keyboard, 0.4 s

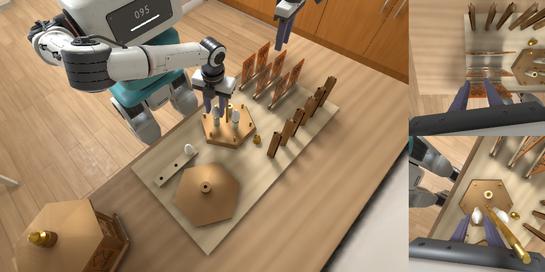R -16 655 498, -1 100 0, 92 1 -40, 41. L 243 569 736, 0 100 0, -62 0 -79, 40. Base. Camera 781, -7 85 52, 100 8 0

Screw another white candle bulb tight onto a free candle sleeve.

R> a2 w2 e29 x14
